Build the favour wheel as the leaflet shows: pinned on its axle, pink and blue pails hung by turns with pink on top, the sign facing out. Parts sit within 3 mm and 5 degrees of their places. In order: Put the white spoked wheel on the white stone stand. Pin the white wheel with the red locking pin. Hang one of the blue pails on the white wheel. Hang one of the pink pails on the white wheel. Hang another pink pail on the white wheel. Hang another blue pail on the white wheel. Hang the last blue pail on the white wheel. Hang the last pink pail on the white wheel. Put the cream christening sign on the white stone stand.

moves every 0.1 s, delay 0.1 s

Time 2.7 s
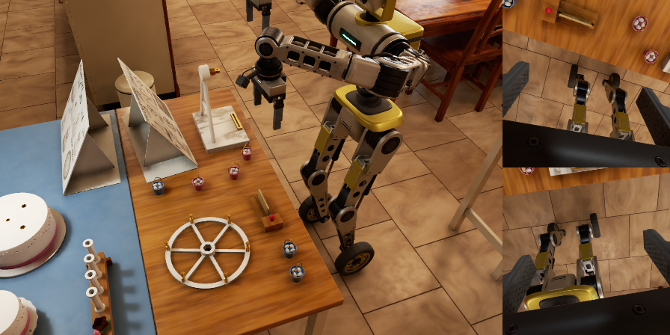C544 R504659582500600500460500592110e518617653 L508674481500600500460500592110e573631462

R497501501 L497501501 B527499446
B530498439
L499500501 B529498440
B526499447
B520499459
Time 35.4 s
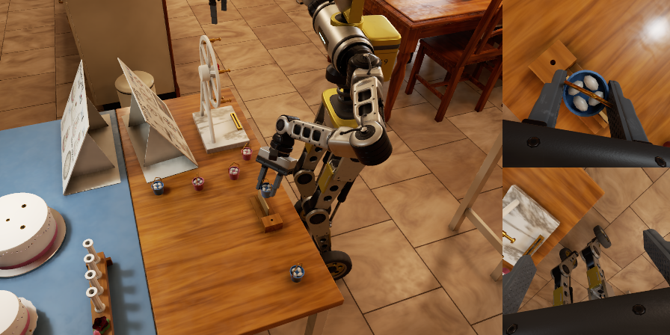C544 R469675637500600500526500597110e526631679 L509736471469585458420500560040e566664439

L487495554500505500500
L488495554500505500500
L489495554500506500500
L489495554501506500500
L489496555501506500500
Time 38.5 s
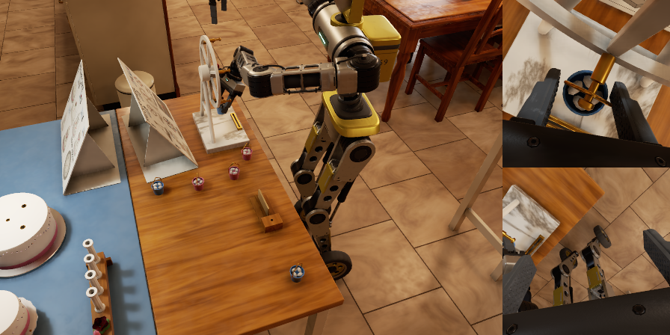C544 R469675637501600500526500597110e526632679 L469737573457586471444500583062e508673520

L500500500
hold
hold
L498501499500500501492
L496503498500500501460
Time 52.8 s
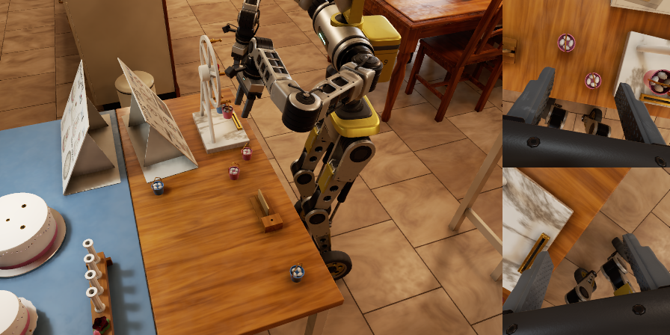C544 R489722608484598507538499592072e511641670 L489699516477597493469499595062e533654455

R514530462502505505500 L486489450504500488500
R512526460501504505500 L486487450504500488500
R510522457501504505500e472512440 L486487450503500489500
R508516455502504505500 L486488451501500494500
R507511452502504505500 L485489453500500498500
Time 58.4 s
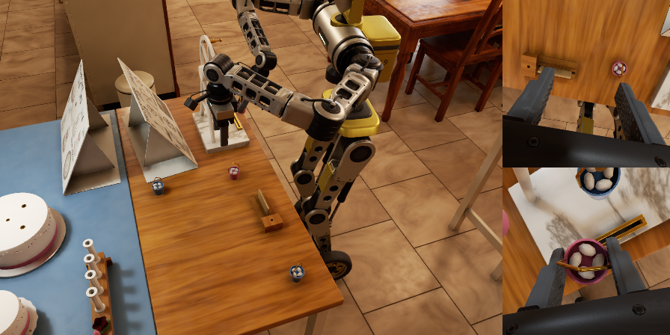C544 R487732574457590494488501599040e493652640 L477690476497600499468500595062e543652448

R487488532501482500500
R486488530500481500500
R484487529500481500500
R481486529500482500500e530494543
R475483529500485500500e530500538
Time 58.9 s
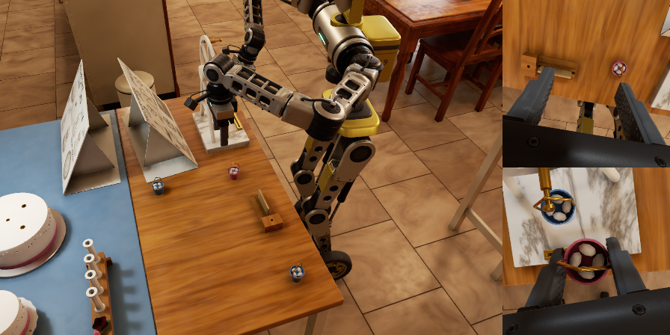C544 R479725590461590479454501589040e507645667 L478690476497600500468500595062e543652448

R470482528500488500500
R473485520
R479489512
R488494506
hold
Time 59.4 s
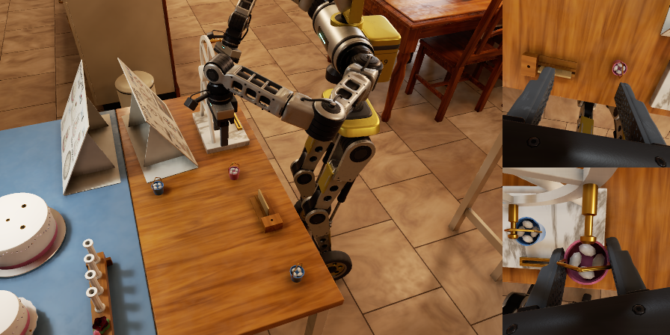C544 R466718600464590475445501584040e515644676 L477690476497600499468500595062e543652448

hold
R500500500500499500500
hold
hold
R495500498500500500508
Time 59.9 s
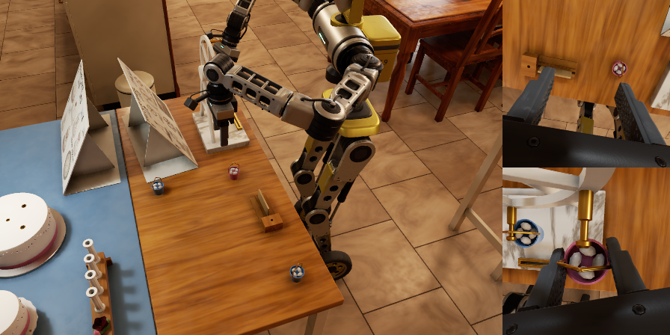C544 R466718600464590475444501583040e515645676 L477690476497600499468500595062e543652448

R489500496
R487501494
R488503495
R493508497
R498511498500500500521
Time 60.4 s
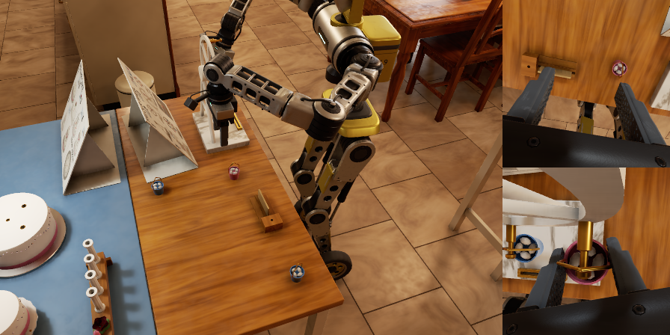C544 R461720598464590475444501583041e512645672 L477690476497600499468500595062e543652448

R500507499
hold
hold
hold
hold
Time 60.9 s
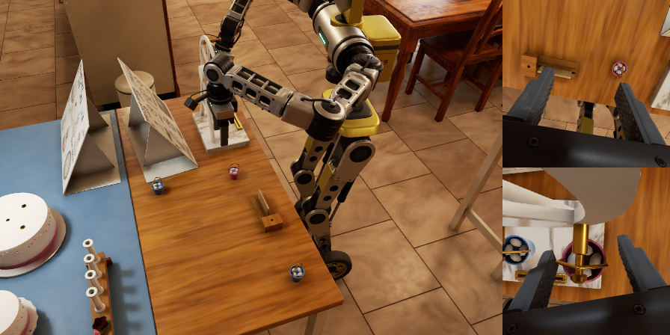C544 R461722598464590475444501583062e511646671 L478690476497600499468500595062e543652448

hold
hold
hold
hold
R501499500 L499502500500500500510
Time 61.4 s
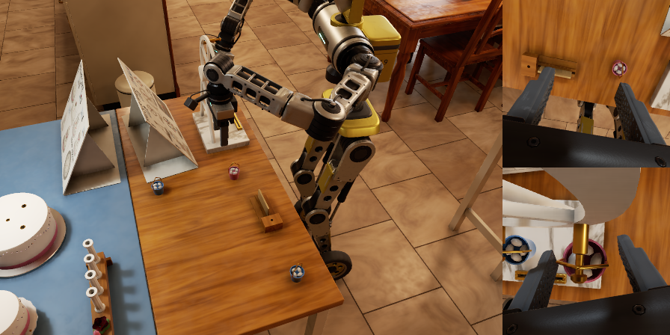C544 R461722598464590475444501583062e511646671 L478690476497600499468500595062e543652448

R504494502 L494508501
R508488505 L488516503500501501500
R514490510 L481525505498503506500
R520496516 L476530506497505510500
R521500527500502500500e527512525 L475532506497507513500
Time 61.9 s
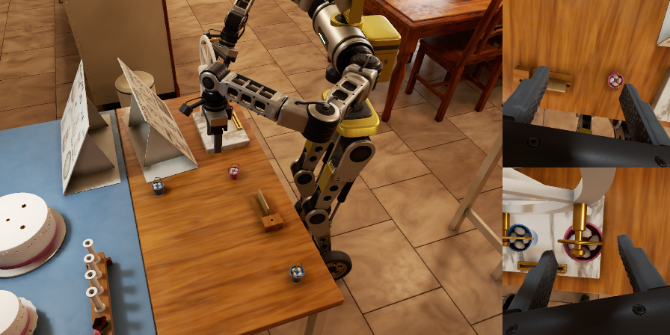C544 R467718602464590475444501583062e517646677 L470700478490599497472500596072e540656450

R517501536501504500500e534516529 L474531506496507515500
R507503543500507500500e536516526 L474530506496507516500
R496505547500510500500 L475530507497508515500
R488508548500512500500 L475530507498508515500
R484509546500512500500 L474530507498508516500
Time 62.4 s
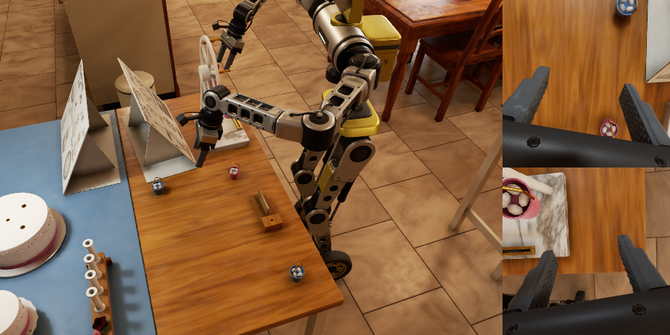C544 R469720626460590480457501590062e535654690 L456717481463593495486500599072e540664450

R483501544501510500500 L474529507498508517500
R485493540501508500500 L474529507499507516500
R490491531 L475529507500507516500
R495493522 L475529507500507516500
R498496511 L474530508500507514500
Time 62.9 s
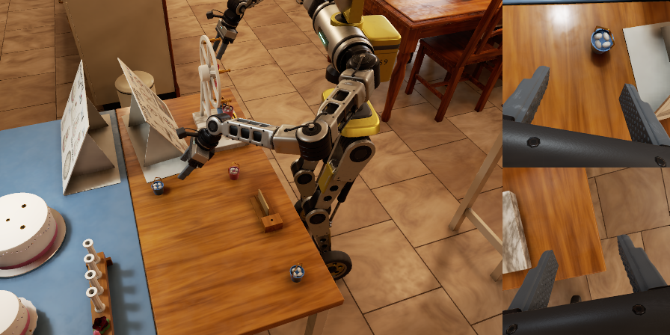C544 R462718645459590485468501595062e544657694 L442733485437578501500500600072e539674453

L474529508500506512500
R500500500 L479524506500503508500
L485517504
L492508502
R500500500
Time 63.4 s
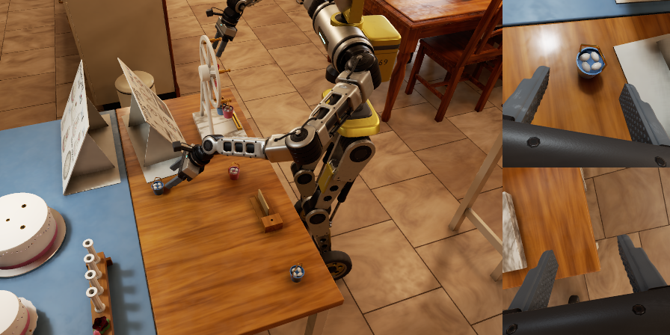C544 R462718646458590485468501595062e544657694 L432745488428570504506500600072e534682459

hold
L500500499
L499501500
L493507501
L486514503
L480520505501501500500
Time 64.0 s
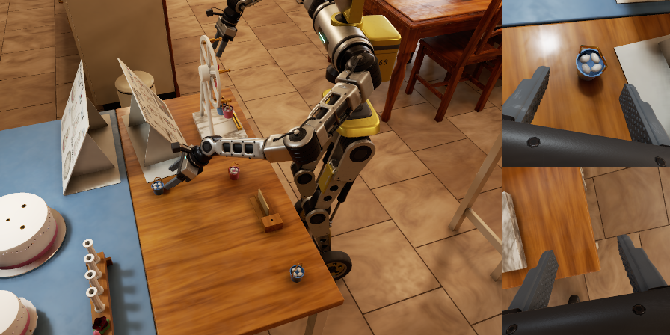C544 R462717646458590485468501595062e544657694 L430747488428570504506500600072e531684462

L477523505
L478522503
L481518502
L485514501
L490509500
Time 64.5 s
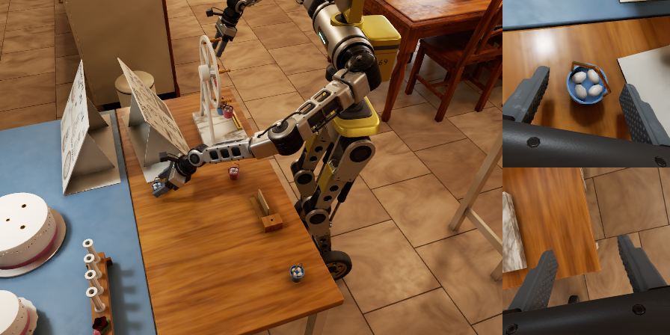C544 R462718646458590486468500595062e544657694 L419758490429570505507499600072e522689478

L495505499
hold
hold
L500499501500500500460
L500499501500500500460
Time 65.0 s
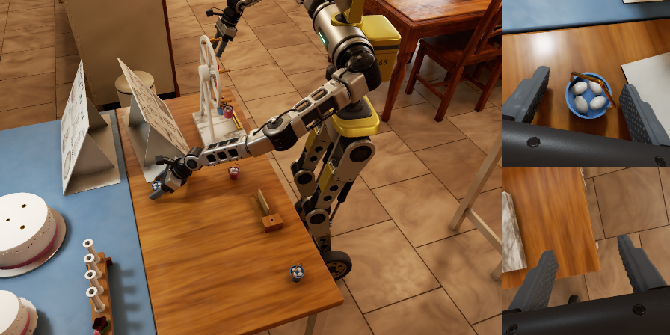C544 R462717646458590485468501595062e544657694 L417760490428570505507499600072e521690481

L500500500500500500460
L500500500500500500460
L500500500
hold
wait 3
L500490500
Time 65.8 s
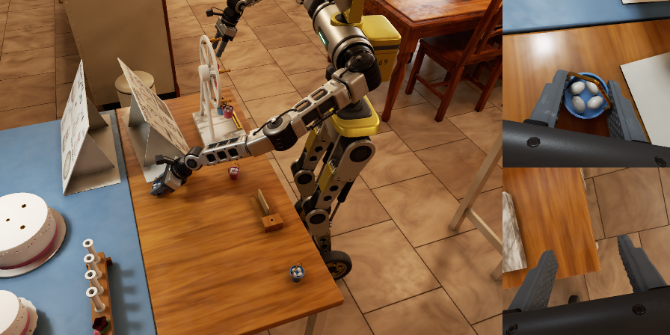C544 R462718646458590485468501595062e544657694 L417760490428570505507499600039e520690481

L502479500
L508466501
L515458504
L523457507
L530459510500500500500
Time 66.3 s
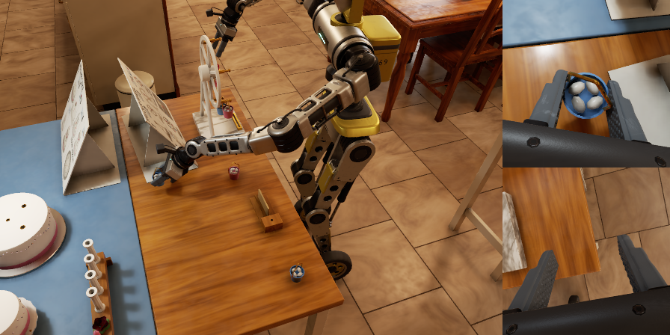C544 R462718646458590485468501595062e544657694 L421744491428569505506499600039e526679466

L534462512500499500500
L536465513500497500500
L537467514500493499500
L538469515500489499500
L539470516500486500500
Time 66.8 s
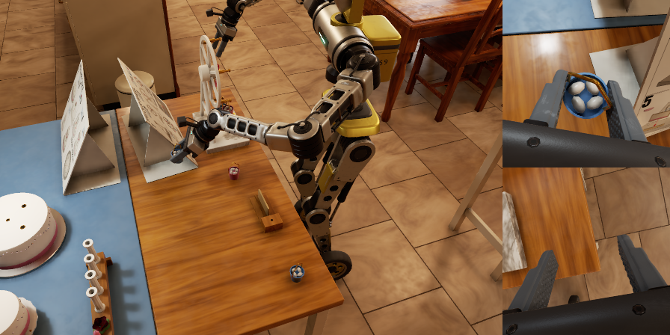C544 R462718646458590485468501595062e544657694 L441724498428570499499500600039e536672454

L540472516500484500500
L541473517500484499500e494491503
L541474519500484499500e488492508
L541477521500484499500e483495513
L541478523500484500500e477492519
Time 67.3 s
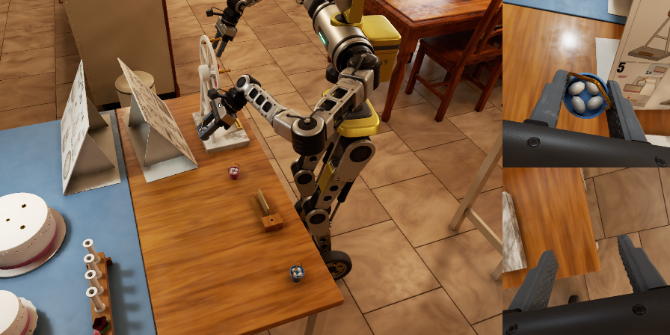C544 R462718646458590485468501595062e544657694 L463708507431569479470499595039e533669456

L540480527499484499500e469483527
L538483531499484499500e464474535
Re501500500 L534486536500484499500e462470547
L530489540500484499500e465459556
L520488544499484499500e471452566
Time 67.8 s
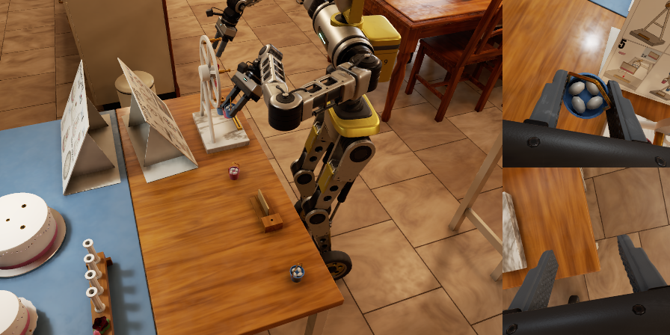C544 R462717646458590486468500595062e544658694 L483699524440569460443499582039e515654477

L511486546499485499500e480457567
L502485543500489499500e491463558
L495485536500493499500e499469545
L490487527e503476532
L490490519e504482521
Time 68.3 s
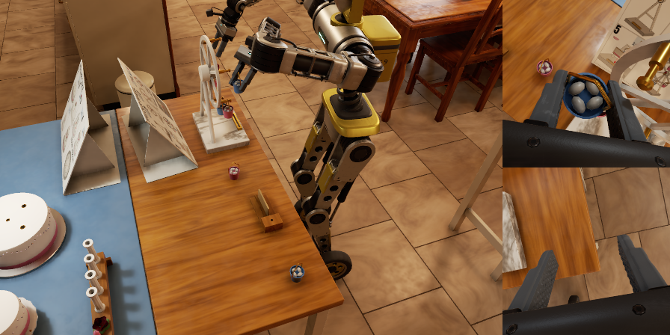C544 R462718646458590486468500595062e544658694 L486691546451569447427501568039e511635506

L494494510501500501500e503489511
hold
hold
hold
L493500497500500499508e503494499
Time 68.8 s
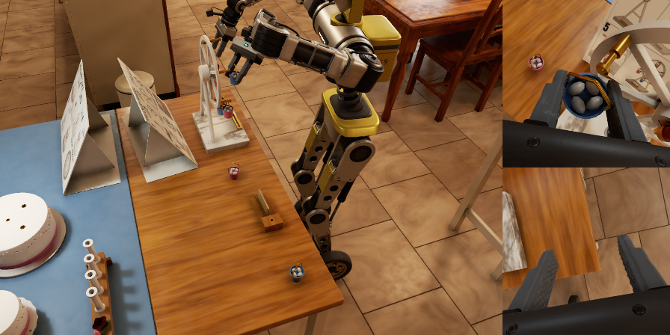C544 R462718646458590486468501595062e544657694 L483689549450569448427499568039e511632509

L487500494e505489498
L485501493e506486499
L486503494e506487501
L492507496e505490504
L497510498500500500522e504492506
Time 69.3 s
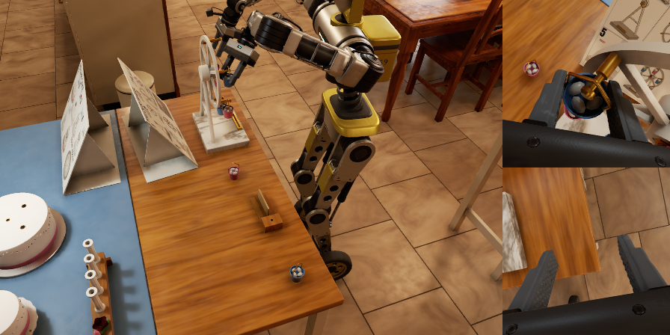C544 R462718646458590486468501595062e544658694 L477690547451570447427500568040e514626509

L500508499e502495504
hold
hold
L500500500
hold
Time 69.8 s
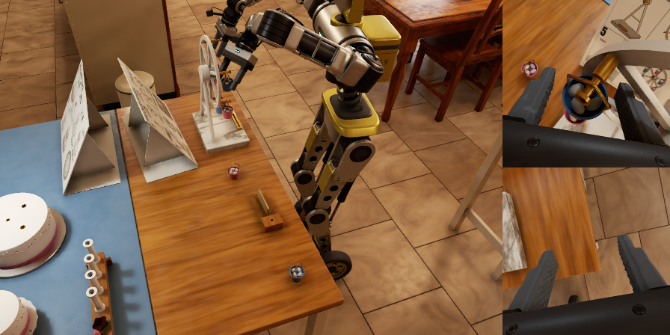C544 R462718646458590485468501595062e544657694 L477693546451570447427500568062e515625510

hold
L504495504
L508489508
L513483510
L516480510e511482508
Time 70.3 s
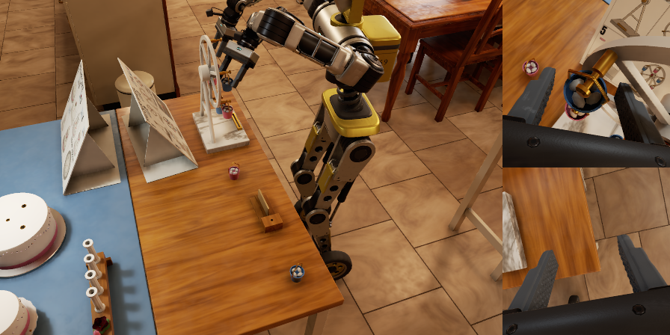C544 R462718646458590485468501595062e544657694 L479690548451570447427500568062e516622512

L523477505e517474506
L530474499e522469501
L534478485500498500500e524469490
L535486471501495499500e521477477
L532496460503491498500
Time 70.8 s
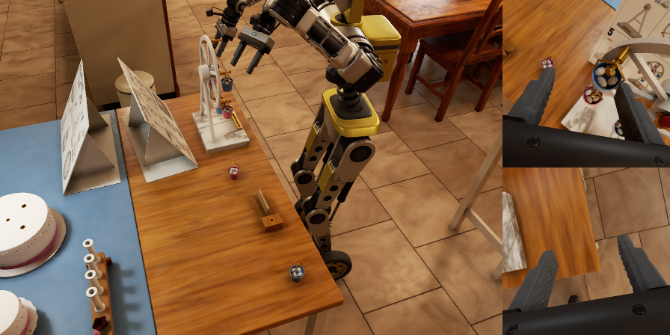C544 R462717646458590485468501595062e544657694 L494678546452570447426500567062e527608508

L528503453504486497500
L524509449504483496500
L521513449504482496500
L518517449505482497500e512509456
L514520449505482498500e515512455
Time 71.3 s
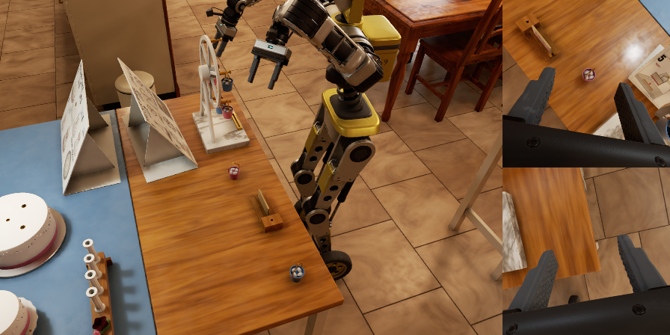C544 R462718646458590485468501595062e544657694 L508681520471576442410500544062e533609484

L512522450505483498500e516517455
L510523452505483498510e517521456
L508524453505482499500e520524457
L508526453505482499500e523526459
L507527453505483499500e527528461
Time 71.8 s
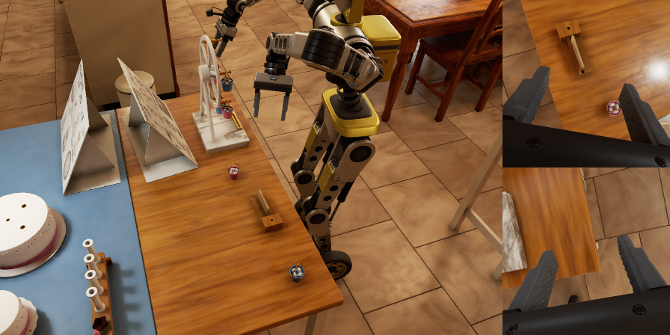C544 R462718646458590485468501595062e544657694 L514694493493583444401500512072e544621460

L506527454505483500500e529535462
L507527454505483500500e533543463
L508528454505483501500e537548467
L508528454504484501500e538548474
L509527454504486501500e539544482
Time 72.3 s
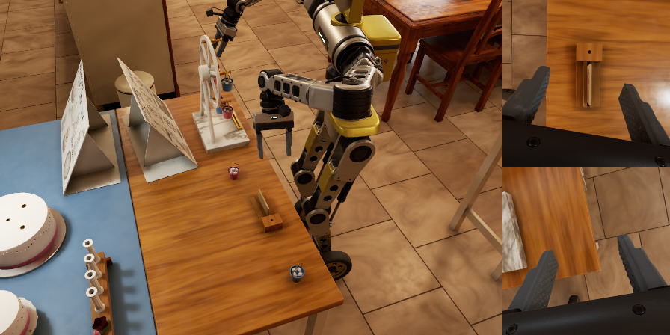C544 R462717646458590485468501595062e544657694 L518709468510588454402500480072e563644442

L509526453502490501500e538536488
L509525452501495501500e535528493
L509524452e533521496
L509524451e528516499
L509524451499500500500
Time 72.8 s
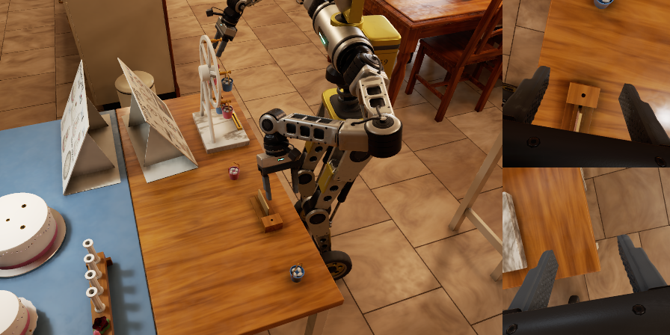C544 R462717646458590485468501595062e544658694 L523723442514590459406500467072e582659438

L508525452
L508526454
L509527458
L507523468
L505518479
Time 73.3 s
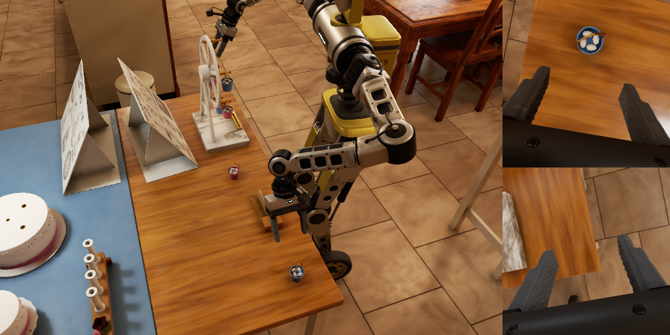C544 R462717646458590485468501595062e544658694 L528738418515590459406501467072e587662438

L502509489
hold
hold
hold
L502509496
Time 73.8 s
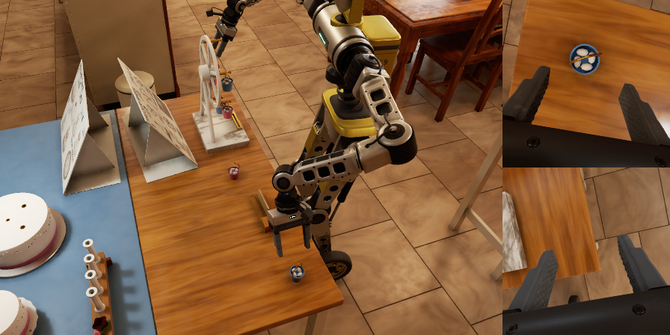C544 R462718646458590485468501595062e544658694 L529741414515590459406500467072e587662438

L504519492
L505526488
L505529486
L505528488e489504501
Re500502500 L504524490e491506500
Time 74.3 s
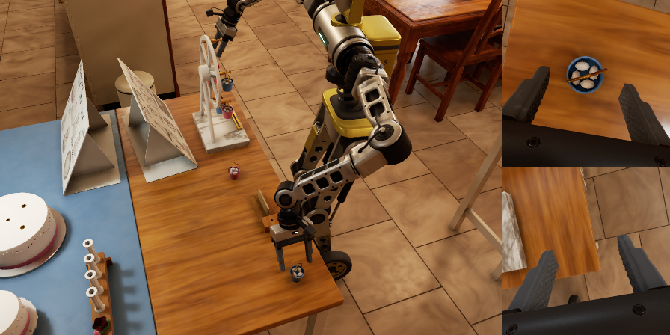C544 R462718646458590486468500595062e544658694 L532755408515590459406500467072e581662438

L503517492e492505501
L501511494e493503501
L500506497
hold
hold
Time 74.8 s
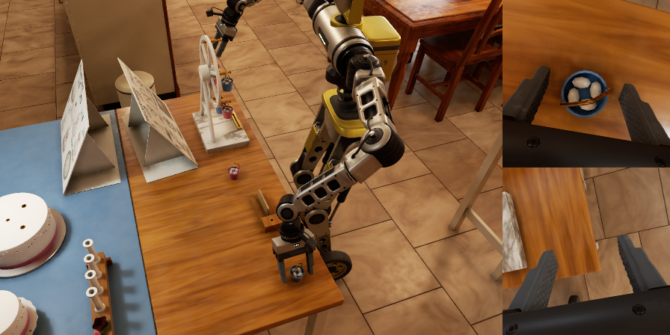C544 R462718646458590485468501595062e544658694 L533760405515590459406500467072e578664438

L500499500500500500460
L500500500500500500460
L500500500500500500460
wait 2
L500500500500500500460
L500500500500500500490
